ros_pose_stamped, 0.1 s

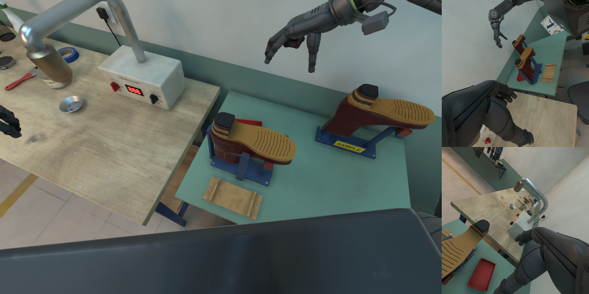R 471 -198 395, 0 1 -100, 45 89 1, 81, tips 13 -11 103, 20 89 104, 5 90 105, -8 33 55, -19 34 48. L 304 361 410, 0 0 -100, -46 89 0, 66, tips 13 0 105, 18 -79 105, 3 -79 105, -10 -79 102, -23 -79 90. Base. Head -5 61. Camera 118 -6 661, 49 -5 -87, -10 -100 0
right_pose: {position: {x: 0.4707, y: -0.1979, z: 0.3951}, orientation: {x: 0.232, y: 0.973, z: 0.005, w: 0.000}}
right_gripper: {position: 0.0806}
right_thumb: {thumb_x: 0.0125, thumb_y: -0.0111, thumb_z: 0.1030}
right_index: {index_x: 0.0203, index_y: 0.0889, index_z: 0.1040}
right_middle: {middle_x: 0.0054, middle_y: 0.0897, middle_z: 0.1054}
right_ring: {ring_x: -0.0082, ring_y: 0.0334, ring_z: 0.0547}
right_little: {little_x: -0.0185, little_y: 0.0337, little_z: 0.0476}
left_pose: {position: {x: 0.3037, y: 0.3611, z: 0.4104}, orientation: {x: 0.234, y: -0.972, z: 0.000, w: 0.001}}
left_gripper: {position: 0.0662}
left_thumb: {thumb_x: 0.0126, thumb_y: -0.0001, thumb_z: 0.1045}
left_index: {index_x: 0.0177, index_y: -0.0788, index_z: 0.1052}
left_middle: {middle_x: 0.0034, middle_y: -0.0790, middle_z: 0.1052}
left_ring: {ring_x: -0.0105, ring_y: -0.0795, ring_z: 0.1022}
left_little: {little_x: -0.0234, little_y: -0.0789, little_z: 0.0903}
base: {forward: 0.0000, left: 0.0000, turn_left: 0.000}
head: {pan: -0.095, tilt: 1.060}

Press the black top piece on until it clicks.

right_pose: {position: {x: 0.4806, y: -0.2363, z: 0.4079}, orientation: {x: 0.232, y: 0.973, z: 0.002, w: 0.000}}
right_thumb: {thumb_x: 0.0127, thumb_y: -0.0105, thumb_z: 0.1027}
right_index: {index_x: 0.0203, index_y: 0.0883, index_z: 0.1043}
right_middle: {middle_x: 0.0053, middle_y: 0.0894, middle_z: 0.1051}
right_ring: {ring_x: -0.0082, ring_y: 0.0334, ring_z: 0.0556}
right_little: {little_x: -0.0175, little_y: 0.0327, little_z: 0.0501}
left_pose: {position: {x: 0.3036, y: 0.3613, z: 0.4105}, orientation: {x: 0.234, y: -0.972, z: 0.000, w: 0.001}}
left_gripper: {position: 0.0666}
left_thumb: {thumb_x: 0.0129, thumb_y: 0.0006, thumb_z: 0.1045}
left_index: {index_x: 0.0177, index_y: -0.0794, index_z: 0.1051}
left_middle: {middle_x: 0.0034, middle_y: -0.0791, middle_z: 0.1053}
left_ring: {ring_x: -0.0105, ring_y: -0.0793, ring_z: 0.1022}
left_little: {little_x: -0.0238, little_y: -0.0802, little_z: 0.0897}
